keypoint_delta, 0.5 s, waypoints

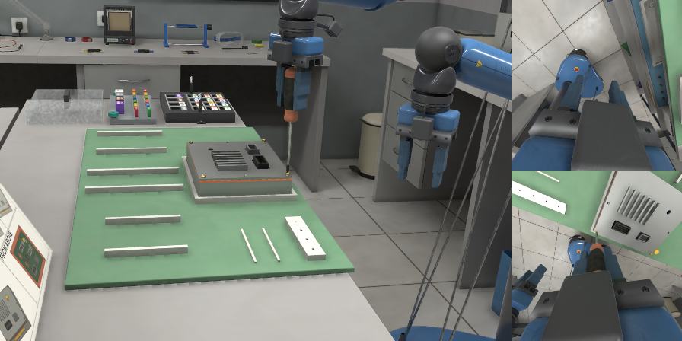R 82 276 1163, 0 100 0, -70 0 71, 30. L 310 375 1056, 0 100 0, -88 0 48, 50. Base. Camera 1342, 2 34 94, 100 -5 0

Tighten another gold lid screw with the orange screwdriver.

R502502500482500543514499458 L500500500 B500500500
